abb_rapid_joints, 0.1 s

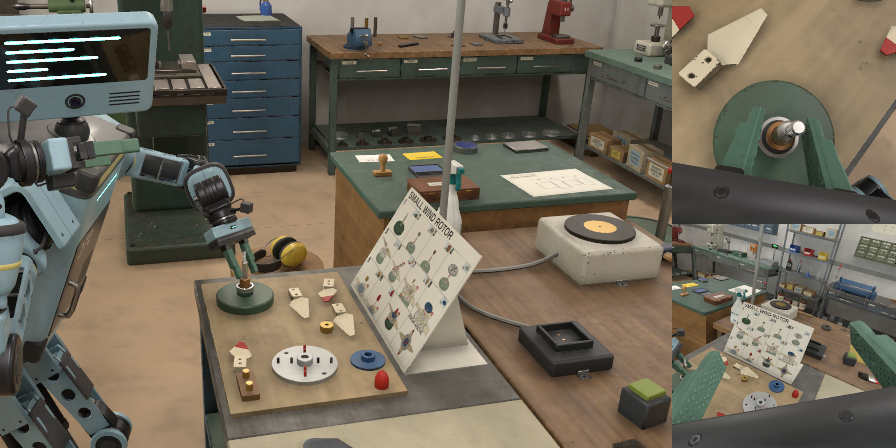R joints 48 69 58 121 -64 85 -17, 286 -408 548, 79 61 -7, 58 -70 42, 110. L joints 76 47 -66 132 -130 71 34, 436 97 98, 43 -43 -79, -72 -70 0, 34. Torso joints 450. Base. Camera 610 -1607 933, 2 92 -38, 100 -1 3
T_ROB_R: MoveAbsJ [47.6,68.7,57.7,120.6,-63.9,85.0,-16.5], vmax, fine, tool0;
T_ROB_R: g_MoveTo 110.0;
T_ROB_L: MoveAbsJ [76.4,47.0,-66.4,132.4,-129.8,71.1,33.6], vmax, fine, tool0;
T_ROB_L: g_MoveTo 34.5;
Set_torso [450.0];
Set_base [0.0,0.0,0.0];

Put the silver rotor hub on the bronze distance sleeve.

T_ROB_R: MoveAbsJ [47.6,68.6,57.7,120.5,-63.9,85.1,-16.7], vmax, fine, tool0;
T_ROB_L: MoveAbsJ [80.2,41.5,-65.8,127.5,-127.1,74.4,33.6], vmax, fine, tool0;
